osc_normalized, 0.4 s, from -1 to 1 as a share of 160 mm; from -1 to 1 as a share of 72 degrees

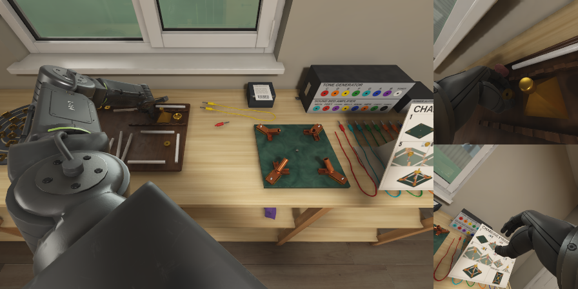R 511 -288 371, 58 27 -76, 69 32 64, 28, tips 13 19 105, 20 59 105, 5 60 105, -8 34 55, -18 33 50. L 408 693 20, 0 0 -100, -34 -94 0, 18, tips 13 -24 104, 20 -55 105, 5 -55 105, -8 -34 53, -17 -33 48. Base. Head 40 52. Camera 110 49 625, 47 39 -79, 64 -77 0

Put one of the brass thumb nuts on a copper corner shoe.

[0.000, 0.000, 0.000, 0.000, 0.000, 0.000, 0.30, 0.000, 0.000, 0.000, 0.000, 0.000, 0.000, 0.000, 0.000, 0.000, 0.000, 0.000, 0.000, 0.000, 0.000, 0.000, 0.001, -0.010, 0.191, 0.000, 0.000, 0.000, 0.92, 0.000, 0.000, 0.000, 0.000, 0.000, 0.000, 0.000, 0.000, 0.000, 0.000, 0.000, -0.015, -0.001, -0.003, -0.017, 0.000, 0.000, 0.000, 0.000, 0.000]
